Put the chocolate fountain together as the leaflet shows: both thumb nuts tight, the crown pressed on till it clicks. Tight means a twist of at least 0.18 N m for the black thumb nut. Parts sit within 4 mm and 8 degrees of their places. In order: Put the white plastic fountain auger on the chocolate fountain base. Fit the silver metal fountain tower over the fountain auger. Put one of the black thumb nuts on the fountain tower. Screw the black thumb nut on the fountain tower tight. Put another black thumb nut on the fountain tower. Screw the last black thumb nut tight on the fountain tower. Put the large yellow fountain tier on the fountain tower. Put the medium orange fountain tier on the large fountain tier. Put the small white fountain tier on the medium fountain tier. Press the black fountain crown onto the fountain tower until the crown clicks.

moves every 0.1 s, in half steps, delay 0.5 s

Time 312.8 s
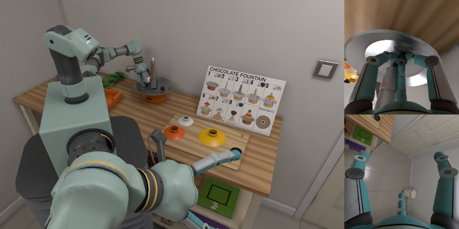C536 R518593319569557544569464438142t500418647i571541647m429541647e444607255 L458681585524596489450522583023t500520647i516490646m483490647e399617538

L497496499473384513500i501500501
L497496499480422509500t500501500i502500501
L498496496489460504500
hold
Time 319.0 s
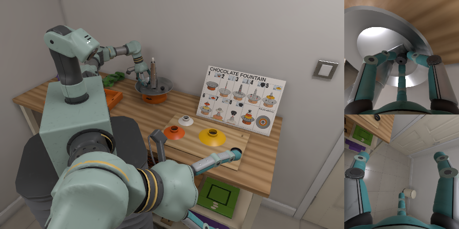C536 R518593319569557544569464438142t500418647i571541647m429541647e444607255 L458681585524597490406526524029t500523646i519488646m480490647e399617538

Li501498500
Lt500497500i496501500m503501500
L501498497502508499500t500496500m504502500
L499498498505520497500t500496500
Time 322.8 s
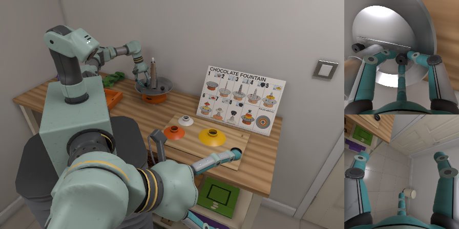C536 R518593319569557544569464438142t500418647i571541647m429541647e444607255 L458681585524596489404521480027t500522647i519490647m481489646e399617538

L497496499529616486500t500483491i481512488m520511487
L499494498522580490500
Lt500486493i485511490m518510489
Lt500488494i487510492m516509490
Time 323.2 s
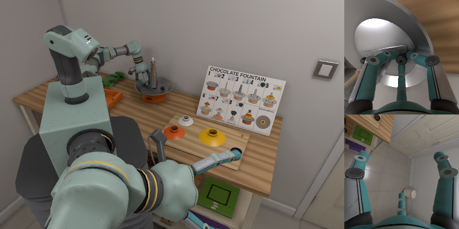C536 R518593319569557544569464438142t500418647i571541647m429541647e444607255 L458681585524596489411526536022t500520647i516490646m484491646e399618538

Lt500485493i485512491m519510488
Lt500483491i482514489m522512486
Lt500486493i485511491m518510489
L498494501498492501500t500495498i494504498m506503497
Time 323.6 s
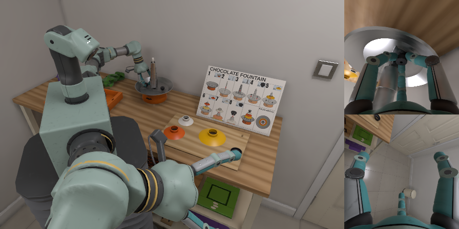C536 R518593319569557544569464438142t500418647i571541647m429541647e444607255 L458681585524597489451522584020t500518646i514490645m484491646e399618538

L498494501496478500500t500501500i500499500m499500500
L500494500487442505500t500502500i502499500m498499500
L499496498476404511500t500503500i502498500m497499500
L499498498469376515500t500503500
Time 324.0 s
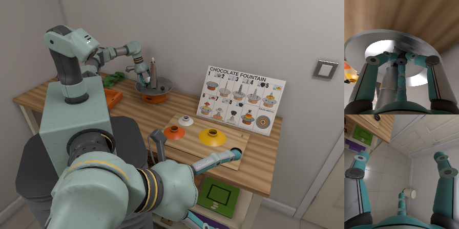C536 R518593319569557544569464438142t500418647i571541647m429541647e444607255 L458681585524597489453521586020t500519646i514491645m484491646e399618538

L499498498467366514500
L499498498468370513500m498499500
L496498497471384514500i501500500
L496496497480422509500t500501500
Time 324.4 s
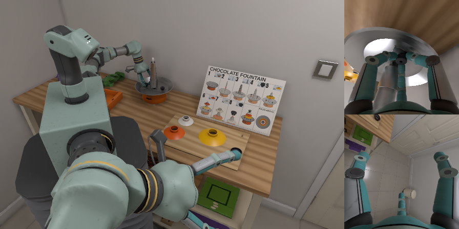C536 R518593319569557544569464438142t500418647i571541647m429541647e444607255 L458681585524597490437524574025t500520646i517490645m482490646e399617538

L496496497489460506500i502500500m499499500
Lt500501500i503499501
L499498498
hold
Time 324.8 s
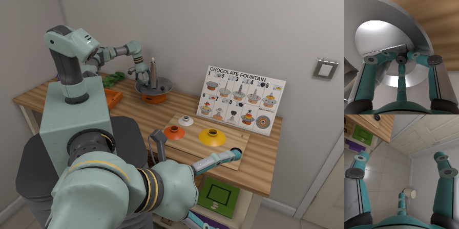C536 R518593319569557544569464438142t500418647i571541647m429541647e444607255 L459681585524596489403525505029t500523646i518488645m480489646e399617538

Lt500497501i498501501m503501501
L501496497504506498500i497501501m504502501
L499496498505520497500t500496500i496502500m504502500
L499496498514558492500t500495500i495502500m506503500
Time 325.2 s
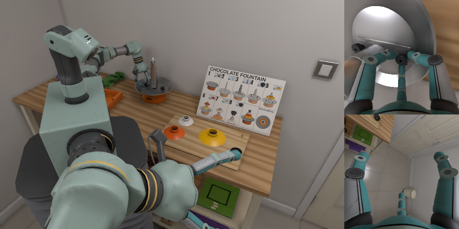C536 R518593319569557544569464438142t500418647i571541647m429541647e444607255 L458681585524597489405521478032t500524646i520489646m479488646e399617538

L497498499524596489500t500499499i499501499m502501499
L499498498531624485500t500492497i490506495m511506495
L499498498533632484500t500486493i483511490m518509490
L499496498533630484500t500485493i482512489m519509489
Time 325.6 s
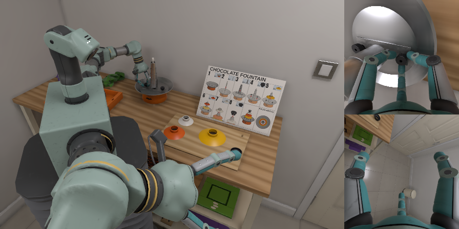C536 R518593319569557544569464438142t500418647i571541647m429541647e444607255 L459681585524597489404522482026t500521647i518490647m482490647e399617538

L499496498529616486500t500485493m519509489
L499496498520580491500i484514489m520508488
Lt500484492i483518487m524507486
L499496498505514497500t500482491i482521486m527507484
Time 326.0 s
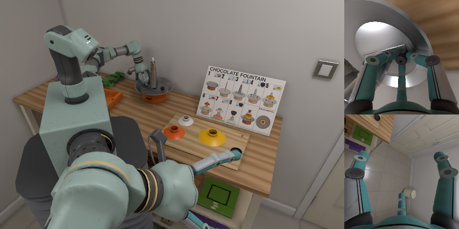C536 R518593319569557544569464438142t500418647i571541647m429541647e444607255 L458681585524596489415526545021t500519646i515489646m484492647e399618538

Lt500481490i481522485m529507483
hold
Li482523485
Lm529506482
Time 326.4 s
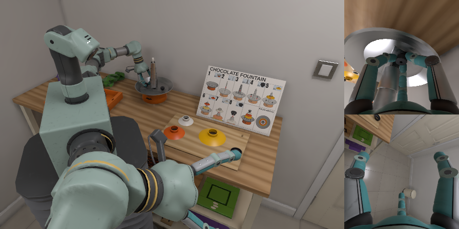C536 R518593319569557544569464438142t500418647i571541647m429541647e444607255 L458681585523597489452521585020t500518646i513487645m483495646e399619538

hold
L496494497i482524484m530506482
hold
Li483525484m530506482
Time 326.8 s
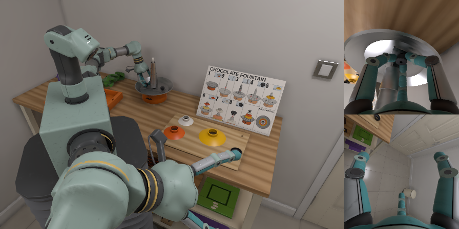C536 R518593319569557544569464438142t500418647i571541647m429541647e444607255 L459681585524597490453521586020t500518646i513487645m483495646e399618538

hold
hold
L497494499498494501500t500490495i489510493m515505492
L497494499495480503500t500499500i499499500m499502500
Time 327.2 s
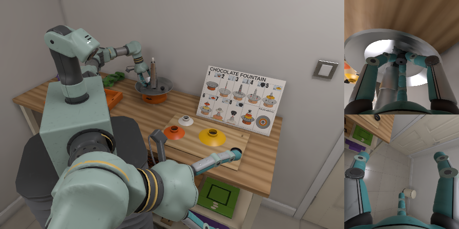C536 R518593319569557544569464438142t500418647i571541647m429541647e444607255 L459681585524597490453521586020t500518646i514488645m484493646e398618538

L497494499485442506500t500501500i500498500m497502500
L496496497478404510500t500502500i502499500m497501500
L496496497470376512500t500503499i503499499m496501499
L498496496467368514500m498500499
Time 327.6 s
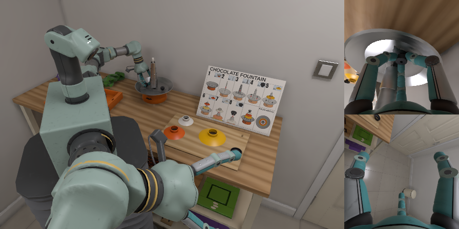C536 R518593319569557544569464438142t500418647i571541647m429541647e444607255 L459681585524597489452521585020t500518646i515490645m485490646e398618538

L499496498468372513500i501499500m498500500
L499498498471384514500t500501500i501499501m498498500
L499498498480420509500t500501501i502500501
Lt500502501i503501501m499497500
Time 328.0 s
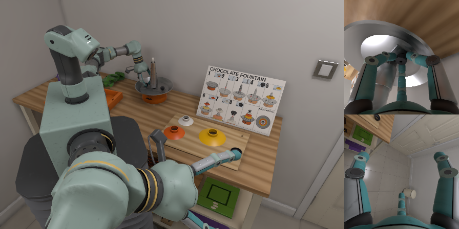C536 R518593319569557544569464438142t500418647i571541647m429541647e444607255 L458681585524597490418526552026t500521646i516487645m481491647e398617538

hold
Li502499501
hold
hold
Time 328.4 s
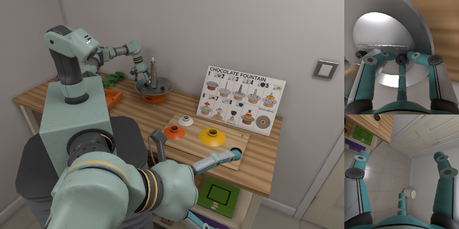C536 R518593319569557544569464438142t500418647i571541647m429541647e444607255 L458681585524596489404522484031t500523646i518486646m479490646e398617538

hold
hold
L501498497
Li501498500
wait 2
L499498498502506499500t500496500i497501500m504502500
L499498498506520499500
L499498498515558494500t500495500i497502500m504502500
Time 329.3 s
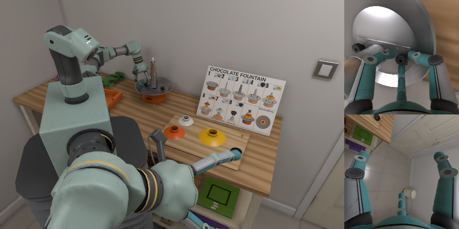C536 R518593319569557544569464438142t500418647i571541647m429541647e444607255 L458681585524596489405521478033t500525646i521488646m479488646e398617538

L499496498524596489500t500495500i496502500m504502500
L497496499531624485500t500501500m504502500e500496500
L499496498533632484500t500501500i496502500m504502500
L499496498533628484500t500494498i496503498m506503498
L498498496530616488500t500485494i485509491m516509491
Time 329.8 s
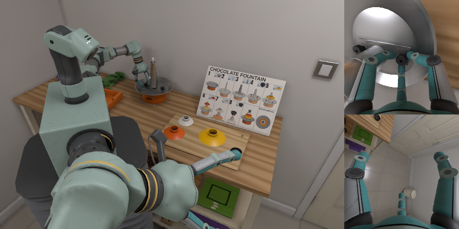C536 R518593319569557544569464438142t500418647i571541647m429541647e444607255 L459681585524596489403523491026t500521647i518489646m482489646e399617538

L496498497520580491500t500478489i477514484m524513483
Lt500479489i478517484m526512483
L499496498504514498500t500481490i481519486m526508484
L498494496m527507484
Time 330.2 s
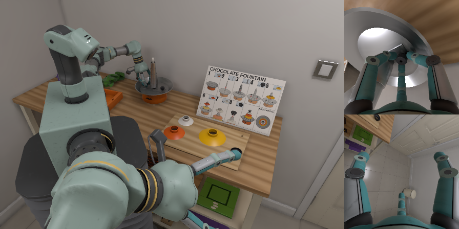C536 R518593319569557544569464438142t500418647i571541647m429541647e444607255 L459681585524596489426526562023t500521647i516490647m484491647e399617538

Li483521486m528506484
Li483522485
Lt500486493i484513490m520508489
L498494496500498500500t500495498i495506497m508502497
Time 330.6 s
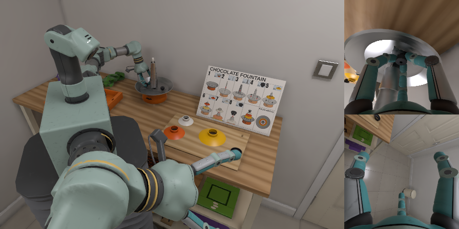C536 R518593319569557544569464438142t500418647i571541647m429541647e444607255 L458681585524597489453521585020t500518646i512486645m483495646e399617538

L498494496500494500500t500501500i500499500m499500500
L498494496496484500500t500502500i502499500m498499500
L499496498492468502500t500503500i503499500m498498500
L499496498483436507500t500503500i504498500m498498500
L499498498476406511500t500505500i505500501m497495500
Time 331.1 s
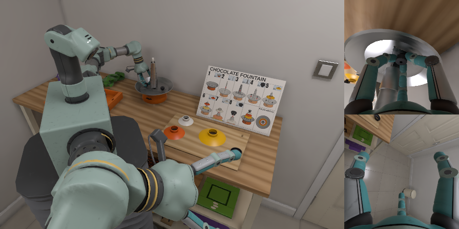C536 R518593319569557544569464438142t500418647i571541647m429541647e444607255 L458681585524597489453521585020t500518646i512486645m483495646e399617538

L497498499471386514500t500503500i506501501m498495500
L497498499471378514500i505502501m499495500
L499496498471378514500i503502500
L498496496473388513500i502501500
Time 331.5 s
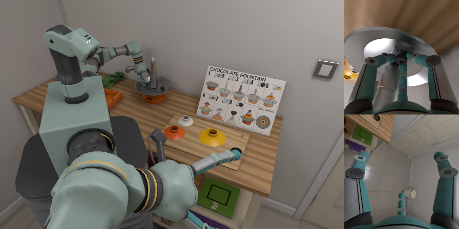C536 R518593319569557544569464438142t500418647i571541647m429541647e444607255 L458681585524596489438524575027t500522646i515485646m480494646e399617538

L498496496480422509500
hold
hold
hold
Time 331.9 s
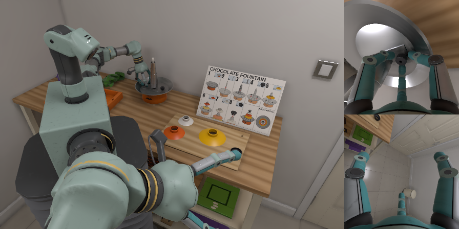C536 R518593319569557544569464438142t500418647i571541647m429541647e444607255 L458681585524597489404525513034t500525646i521486647m478488646e399617538

hold
L500498500502506499500t500497500i496501500m504502500
L499498498505520497500t500491500i491504500
L499498498514558492500t500493500i496502500m504502500
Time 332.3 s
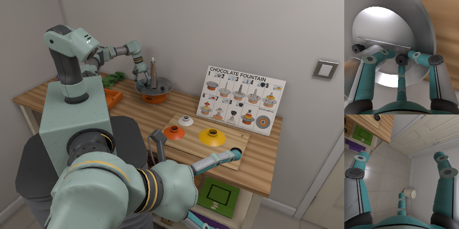C536 R518593319569557544569464438142t500418647i571541647m429541647e444607255 L458681585524597489405521478034t500525646i522488646m478488647e399617538

L499496498525596488500i496502500m504502500
L499496498531624485500t500502500i500500499m504502500
L499496498533632484500m505502500
L499498498533630484500t500490496i490507495m510505495
L499498498529616486500t500481492i480512489m519511488
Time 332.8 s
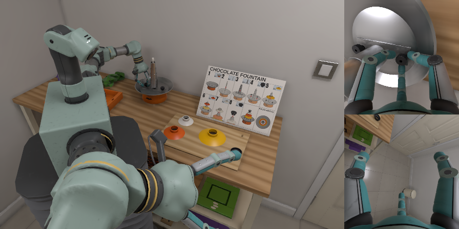C536 R518593319569557544569464438142t500418647i571541647m429541647e444607255 L458681585524597489404522485026t500520647i518490647m481489647e399617538

L499498498520580491500t500476488i473516482m527514481
L499496498t500480490i478517485m525510484
Lt500480489i479520484m527508483
L498494496502502499500t500482490i482522485m527506484
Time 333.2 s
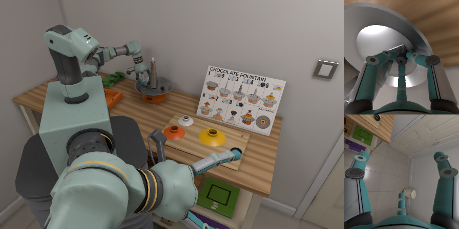C536 R518593319569557544569464438142t500418647i571541647m429541647e444607255 L458681585524596489420526554024t500521647i517490646m483491647e399617538

Lt500482491m527505485
Li483522485m527504485
hold
Lt500487494i484515490m519507490
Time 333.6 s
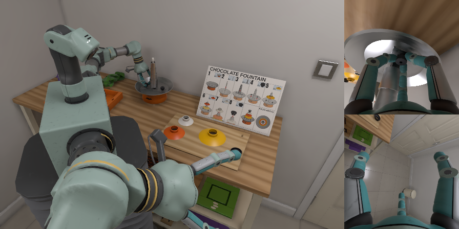C536 R518593319569557544569464438142t500418647i571541647m429541647e444607255 L458681585524597489452521585020t500517646i512486645m483496646e399618538

Lt500495498i495506497m507501497
L498496496500496500500t500501500i501500500m499500500
L499496498496484500500t500502500i502499500m499499500
L499496498492468502500t500503500i503499500m498498500
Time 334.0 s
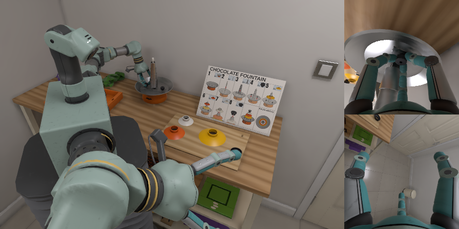C536 R518593319569557544569464438142t500418647i571541647m429541647e444607255 L458681585524597489452521585020t500518646i512486645m482496646e399617538

L499496498483436507500t500503500i503498500m498498500
L499498498476406511500t500505500i506500501m497495500
L498498496471386514500i506501501m498495500
L498498496471378514500i505502500m499495500
L499496498471378514500i503502500
L499496498473388513500
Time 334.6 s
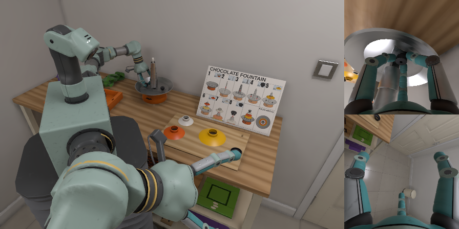C536 R518593319569557544569464438142t500418647i571541647m429541647e444607255 L458681585524596489443523579026t500521646i515485646m480494646e399617538

L499496498480422509500
hold
hold
hold
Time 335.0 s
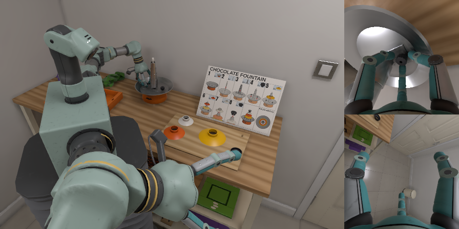C536 R518593319569557544569464438142t500418647i571541647m429541647e444607255 L458681585524597489406526523034t500525646i521486646m478489646e398617538

hold
L499498498502506499500t500496500i496500500m503501500
L499498498505520497500t500492500i493502500m507503500
L499498498514558492500t500495498i493503497m507504497
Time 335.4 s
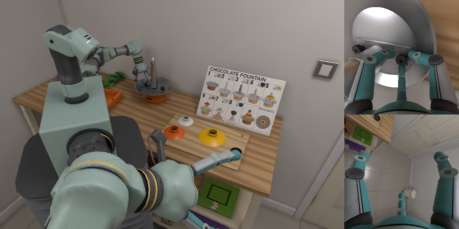C536 R518593319569557544569464438142t500418647i571541647m429541647e444607255 L458681585524597489405521479035t500525646i522488646m478488646e399617538

L497496499524596489500t500487494i483510491m517510491
L499496498531624485500t500481490i477514485m524514485
L497496499534632483500t500480490i477514485m524512485
L497494499533628484500i480517485m525510485
